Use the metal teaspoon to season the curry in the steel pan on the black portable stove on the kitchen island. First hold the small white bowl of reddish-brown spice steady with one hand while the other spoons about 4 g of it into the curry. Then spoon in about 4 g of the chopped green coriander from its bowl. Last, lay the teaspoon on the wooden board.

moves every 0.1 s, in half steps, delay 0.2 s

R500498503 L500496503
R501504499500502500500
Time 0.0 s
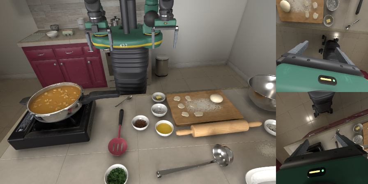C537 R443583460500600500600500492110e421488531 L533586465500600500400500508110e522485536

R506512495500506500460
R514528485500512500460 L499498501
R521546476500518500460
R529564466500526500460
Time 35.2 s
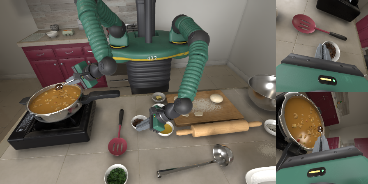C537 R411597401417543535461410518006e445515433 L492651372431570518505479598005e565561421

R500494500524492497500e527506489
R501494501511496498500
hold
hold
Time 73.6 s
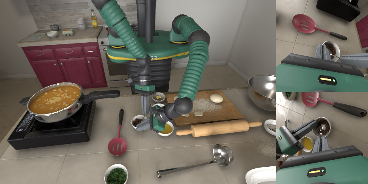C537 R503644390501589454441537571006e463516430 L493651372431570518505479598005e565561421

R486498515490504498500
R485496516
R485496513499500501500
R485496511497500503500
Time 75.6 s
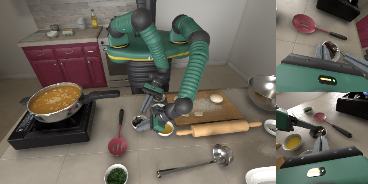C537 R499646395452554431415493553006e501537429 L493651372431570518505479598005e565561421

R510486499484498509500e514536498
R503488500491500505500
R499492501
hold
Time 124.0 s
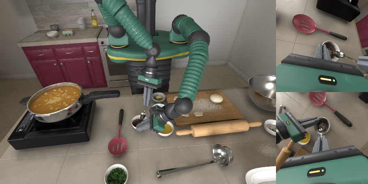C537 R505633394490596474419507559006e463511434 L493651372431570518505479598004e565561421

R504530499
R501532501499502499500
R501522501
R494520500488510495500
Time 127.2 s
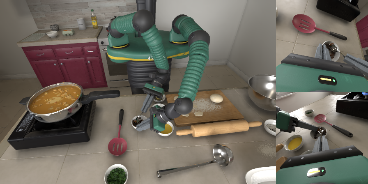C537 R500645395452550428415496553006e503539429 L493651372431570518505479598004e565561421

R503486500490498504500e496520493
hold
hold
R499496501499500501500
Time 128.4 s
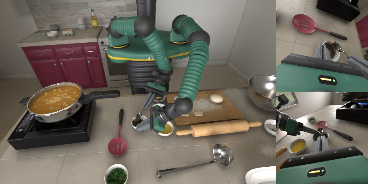C537 R501639395448540424417496555006e504544428 L493651372431570518505479598004e565561421

R457408501500520500500e452426506
R453404499499520501500e451422514
R453404499499520501500e452426522
R450410499499522501500e454434523
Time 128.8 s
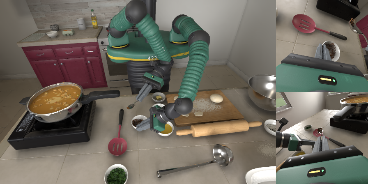C537 R494624394440540431423496564006e496530429 L493651372431570518505479598004e565561421

R445422501499522501500e454442523
R433440501499520501500e455454519
R423458502499520501500e454464515
R412478501500520500500e454476509
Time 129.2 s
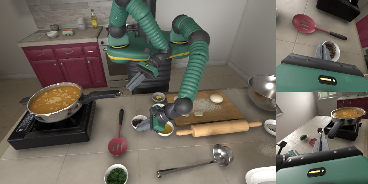C537 R482604394429540442435497576006e485514435 L493651372431570518505479598004e565561421

R404492504500520500500e455484503
R401496503500520500500e456488502
R399498505500520500500e456492502
R399498505500520500500e455494503
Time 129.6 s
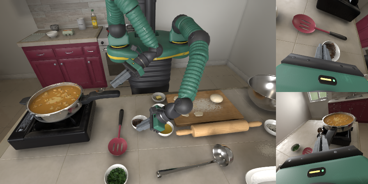C537 R462600394421540453447496585006e475508437 L493651372431570518505479598004e565561421

R398498503499520501500
R399498502499520501500
R401498503500520500500
R404496504504520499500
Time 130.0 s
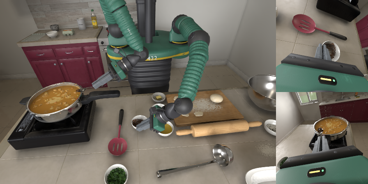C537 R440601394415540466461496592006e465506438 L493651372431570518505479598004e565561421

R412496504510516499500e456500505
R430494504524512500500
R452492503538508498500
R473490503555504496500
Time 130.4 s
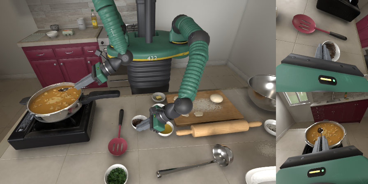C537 R420601395411542480474491596006e456505440 L493651372431570518505479598004e565561421

R490490501567502494500
R499488499573498494500
R500488500575494494500e487536468
R500488500577490495500e488542465
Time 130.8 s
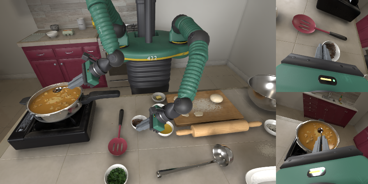C537 R414599394413549503476452584006e452506440 L492651372431570518505479598004e565561421

R499488501577486495500e493542466
R499486501575482494500
R500484500573478494500
R500486500565480495500
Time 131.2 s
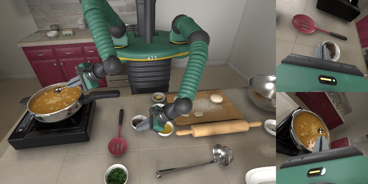C537 R414598394414546522469418548006e450513433 L492651372431570518505479598004e565561421

R499488499555484496500
R499492499540488496500e518516487
R500494500524492497500
R501494501511496498500
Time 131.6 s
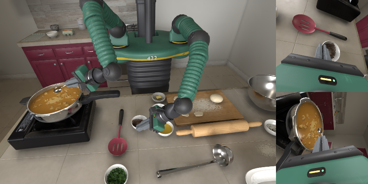C537 R413595393412537531461408500006e451519429 L492651372431570518505479598004e565561421

R503496503504498499500
hold
hold
hold
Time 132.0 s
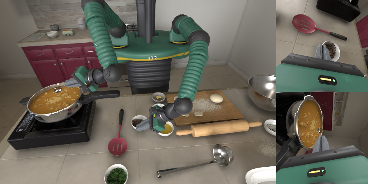C537 R413595393412535532460409487006e453520428 L492651372431570518505479598004e565561421

hold
R503496503
hold
R503496503
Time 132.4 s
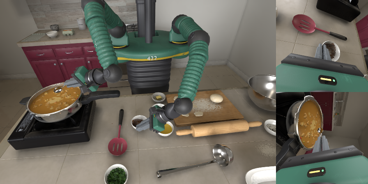C537 R413595393412535531460409487006e453520428 L492651372431570518505479598004e565561421

R503496503
hold
hold
hold
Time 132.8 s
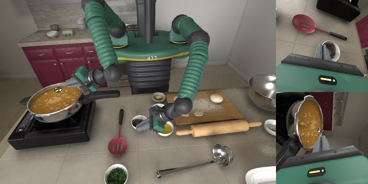C537 R413595393412535531460409487006e453520428 L492651372431570518505479598004e565561421

hold
hold
hold
hold
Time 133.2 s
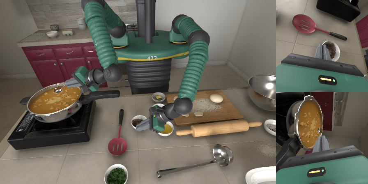C537 R413595393412535531460409487006e453520428 L492651372431570518505479598004e565561421

hold
hold
hold
hold
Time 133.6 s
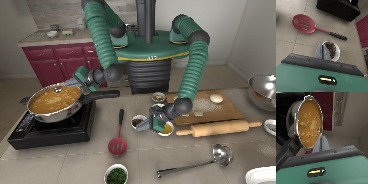C537 R413595393412535531460409487006e453520428 L492651372431570518505479598004e565561421

hold
hold
hold
hold
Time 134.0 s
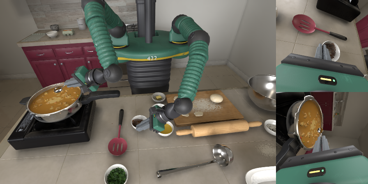C537 R413595393412535531460409487006e453520428 L492651372431570518505479598004e565561421

hold
L501496504500500500517
hold
L501496501
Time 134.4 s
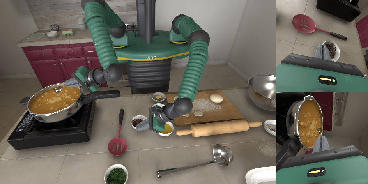C537 R413595393412535531460409487006e453520428 L492651372431570518505479598005e565561421

hold
hold
hold
hold
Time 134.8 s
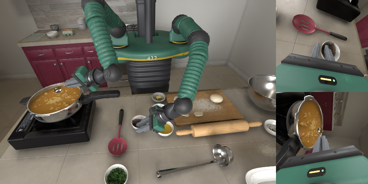C537 R413595393412535531460409487006e453520428 L492651372431570518505479598021e565561421

L501494504
L501490504
L503480503
L504466502
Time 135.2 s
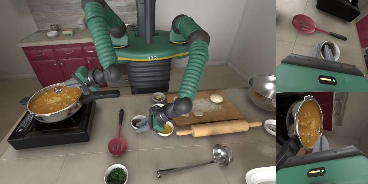C537 R413595393412535531460409487006e453520428 L492651372431570518505479598021e565561421

L507452502
L513438502
L527430506501494499500
L543426512503488494500
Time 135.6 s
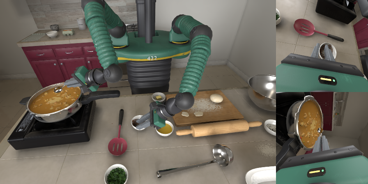C537 R413595393412535531460409487006e453520428 L493643372431570518505479598021e567556421

R512492495497500497500 L562426524505480490500
R526488482492500491500 L579428537508472488500
R547484463484500482500 L590432543509468486500
R567480443477500475500 L593434546509466486500e530392570
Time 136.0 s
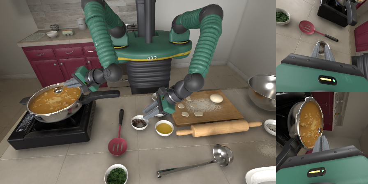C537 R415595391412537531458410488006e453520428 L504628375433574511491477597021e575538426

R577480430473498470500 L593434546509464486500
R580486428471498467500 L593436546509464483500
R579500429469500466500 L595442549509466483500
R574518430471500467500 L598450549509466486500
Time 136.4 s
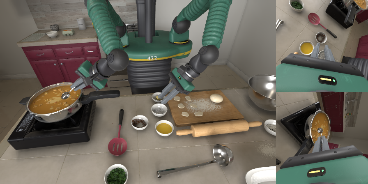C537 R429591378422558523441419503006e456518429 L524614384440580498463474589021e583513442

R571534433471498467500 L602460551509466486500
R571542433469498466500 L606470552509466486500
R571544433469500466500 L608476554509466486500
R570546434469500466500e491522487 L608478556509468483500
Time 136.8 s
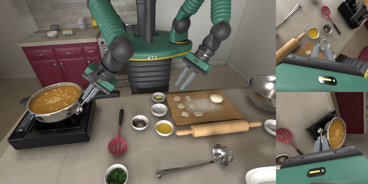C537 R445596363439579508424438518006e458520427 L545605395451587489438475575021e583497461

R570548434469498466500e486522488 L609478558509468483500
R570550434469498466500 L609478555509466486500
R570552434469500466500 L609478555509466486500
R570554434469500466500 L610478557509466483500
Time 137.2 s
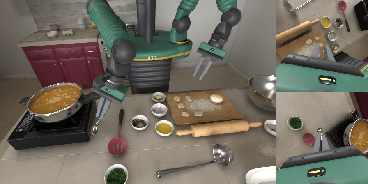C537 R461607348460591490411464529006e457524425 L569600406465592483419479555021e578489476

R564558440472498469500 L612478558509466483500
R554564449476498473500 L612478558508466485500
R537560466483500481500 L610478557508468485500
R519550485491500490500 L610478557511466485500
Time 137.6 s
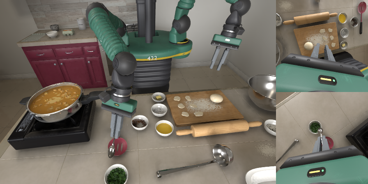C537 R475619334481594471406492534006e456530422 L593596418479596481406486531021e574485485

R506532497 L609476558511466485500
R500512503 L605478556508468485500
L585480547506474486500
L561486534505482490500
